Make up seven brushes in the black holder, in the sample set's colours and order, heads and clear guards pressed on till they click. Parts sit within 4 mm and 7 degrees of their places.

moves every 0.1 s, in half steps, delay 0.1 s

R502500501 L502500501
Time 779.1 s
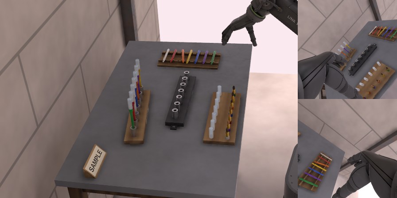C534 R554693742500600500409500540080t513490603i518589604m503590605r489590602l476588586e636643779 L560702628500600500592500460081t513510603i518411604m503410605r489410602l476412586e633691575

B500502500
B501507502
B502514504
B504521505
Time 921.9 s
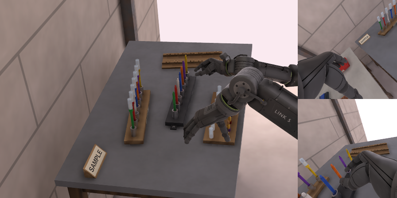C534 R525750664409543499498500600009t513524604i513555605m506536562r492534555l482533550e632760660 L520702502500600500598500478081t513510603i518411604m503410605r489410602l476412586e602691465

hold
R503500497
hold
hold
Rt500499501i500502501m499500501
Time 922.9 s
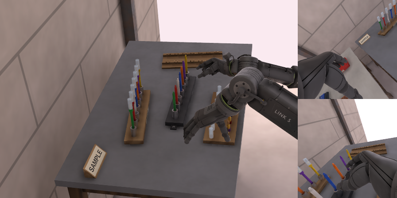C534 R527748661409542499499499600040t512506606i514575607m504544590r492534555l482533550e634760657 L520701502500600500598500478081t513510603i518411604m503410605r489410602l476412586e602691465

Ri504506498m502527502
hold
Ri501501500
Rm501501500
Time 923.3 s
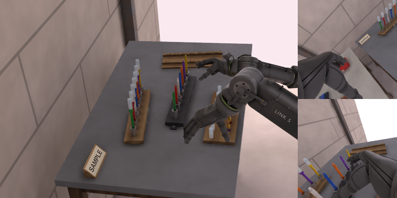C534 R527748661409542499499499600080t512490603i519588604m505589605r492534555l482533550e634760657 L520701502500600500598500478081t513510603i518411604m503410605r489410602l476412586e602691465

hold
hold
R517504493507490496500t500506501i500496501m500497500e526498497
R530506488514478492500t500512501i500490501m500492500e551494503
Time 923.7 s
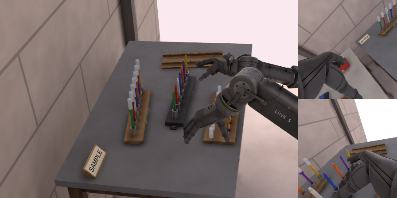C534 R527748661409542499499499600080t512489603i520589604m506590605r492534555l482533550e634760657 L520701502500600500598500478081t513510603i518411604m503410605r489410602l476412586e602691465

R536506488520468490500t500516501i500486501m500487501
R531506492524464489500t500513500i500488500m500487500
R523506494524462487500t500512500i500489500m500488500
R519504495524462487500t500514500i500489500m500488500
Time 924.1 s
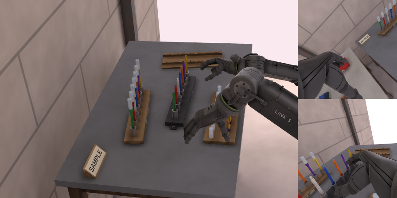C534 R532749659412547489483489598059t512504604i520575606m505577605r492534555l482533550e642758661 L520701502500600500598500478081t513510603i518411604m503410605r489410602l476412586e602691465

R517502495524462487500t500515500i500488500m500488500
R517502495525462487500i500488500m500488500
R515504496525462487500t500503500i500495500m500493500e510452591
R515504496524460487500t500502500i500495500m500495500
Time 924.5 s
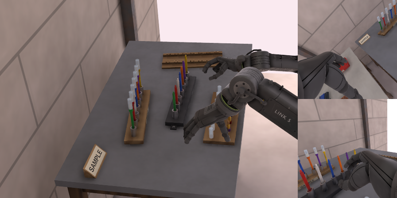C534 R535750657420556478460478589029t512520604i520561606m505563605r492534555l482533550e646753675 L520701502500600500598500478081t513510603i518411604m503410605r489410602l476412586e602691465

R515504494524460487500m500499500
R515504496524462487500t500503499i500497499m500499499r500500498l500500499
R515504494524462487500t500501500m500499500r499500500l501500500
R515502494524462487500t500503500i500498500m500498500r500500499l500500499
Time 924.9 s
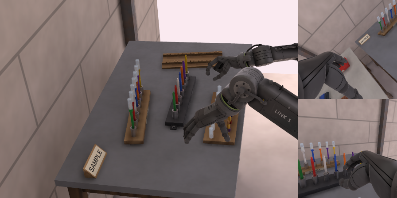C534 R538751656431566470439470573023t512522604i520557605m505559605r492534555l482533550e647743690 L520701503500600500598500478081t513510603i518411604m503410605r489410602l476412586e602691465

R515502494525460487500t500499501i500501501m500499501r500500501l500500501
R515504494525460487500t500502500i500499500m500499500
R515504494524462487500t500499500i500501500
R515504494524462487500t500499500e474424559
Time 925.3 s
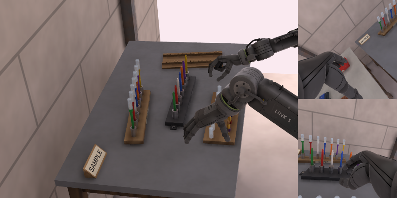C534 R541751655444576466422465551021t512523605i520556605m505557605r492534555l482533550e645732702 L520701503500600500598500478081t513510603i518411604m503410605r489410602l476412586e602691465

R515504494524462487500e471424553
R515504494525462487500
R514504492525460487500
R514504492524460487500
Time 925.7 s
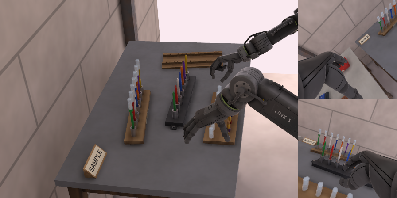C534 R544752653458584466410466527021t512522605i520556605m505557605r492534555l482533550e640719712 L520701503500600500598500478081t513510603i518411604m503410605r489410602l476412586e602691465

R514504492524462487500
R514504492524462487500
R514506492524462487500
R514506492524460487500
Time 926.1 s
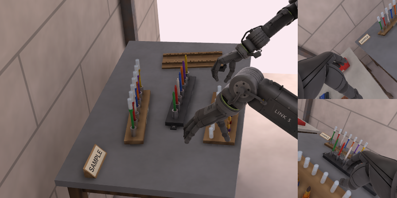C534 R547753652472592471404471500021t512522605i520556605m505557605r492534555l482533550e636711716 L520701503500600500598500478081t513510603i518411604m503410605r489410602l476412586e602691465

R514506490524460487500
R514506490525462487500
R516506490525462487500
R516508490524462487500
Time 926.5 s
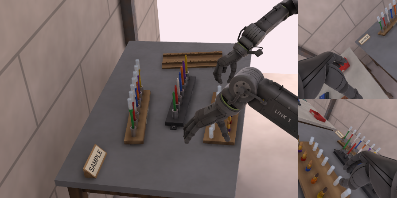C534 R550754651485597480405480475022t512522605i520556605m505557605r492534555l482533550e632708717 L520701503500600500598500478081t513510603i518411604m503410605r489410602l476412586e602691465

R520510488524460487500
R521514486524462487500
R527524484522466488500
R529532484516474491500
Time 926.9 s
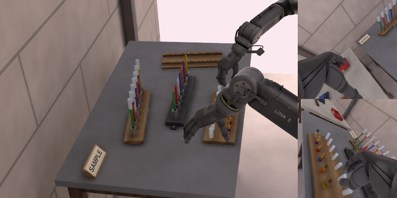C534 R553756649496600493413492451022t512522605i520556605m505557605r492534555l482533550e627709717 L520701503500600500598500478081t513510603i518411604m503410605r489410602l476412586e602691465

R524528487509484495500
hold
hold
hold
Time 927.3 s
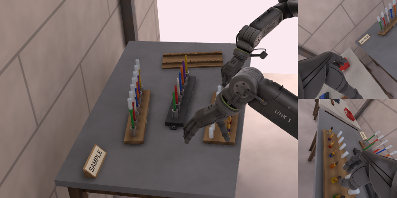C534 R557760647500600500419500441022t512522605i520556605m505557605r492534555l482533550e626711716 L520701503500600500598500478081t513510603i518411604m503410605r489410602l476412586e602691465

hold
hold
hold
R501502502
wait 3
R501520502
R501538502
R501552502
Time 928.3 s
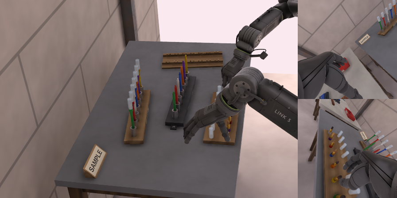C534 R557761647500600500419500441022t512522605i520556605m505557605r492534555l482533550e626711716 L520701503500600500598500478081t513510603i518411604m503410605r489410602l476412586e602691465

R500552500
R500546500
R500536500
R500524500
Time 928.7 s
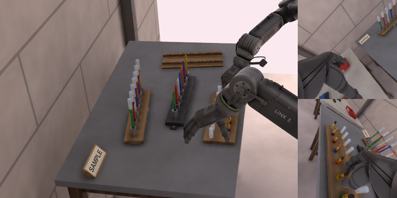C534 R557770647500600500419500441022t512522605i520556605m505557605r492534555l482533550e626715715 L520701503500600500598500478081t513510603i518411604m503410605r489410602l476412586e602691465

R502512501
hold
Rt500503500i500497500m500498500
Rt500505500i500495500m500495500
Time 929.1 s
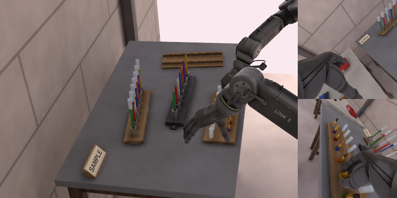C534 R557772647500600500419500441022t512522605i520556605m505557605r492534555l482533550e627716714 L520701503500600500598500478081t513510603i518411604m503410605r489410602l476412586e602691465

Rt500505500i500495500
Rt500505500i500495500m500495500
Rt500505500i500495500m500495500
Rt500505500i500495500m500495500
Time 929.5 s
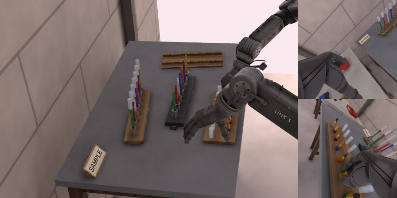C534 R557772648500600500419500441011t512527605i520551605m505552605r492534555l482533550e627716714 L520701503500600500598500478081t513510603i518411604m503410605r489410602l476412586e602691465

Rt500505500i500494500m500495500
Rt500500499i500494500m500500499
R500502500t500504499i500498499m500498499
Rt501509497i499498498m500496498r500500499l500500499
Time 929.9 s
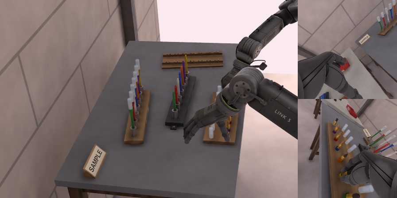C534 R557772647500600500419500441005t512530605i520546606m506548606r492534555l482533550e627716714 L520701502500600500598500478081t513510603i518411604m503410605r489410602l476412586e602691465

R500498500t501510497r500500497l501500498
R500478500i499498499
R499454502m499495498l501500498
R488428516501500502500t501507498i499496499r500500498l500500498
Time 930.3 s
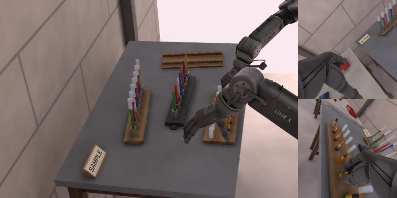C534 R557771647500600500419500441004t512531604i520547605m506549606r492534553l482533548e627716715 L520701503500600500598500478081t513510603i518411604m503410605r489410602l476412586e602691465

R474410528501500504500m499494497r500500498l500500498
R457406547502500506500
R444410561500500508500t501508497r500500498l500500498
R433420576500500508500t501509497i499496498
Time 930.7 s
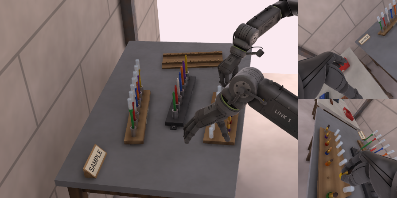C534 R553757652498600500419498441003t513531604i520546606m505549605r492533551l482533546e626709717 L520701503500600500598500478081t513510603i518411604m503410605r489410602l476412586e602691465

R425430582501500510500t501510497m500494497r500501498l500501498
R420440586501500510500i499495498
R418448588501500510500r500501498
R417456591501500510500l500501499
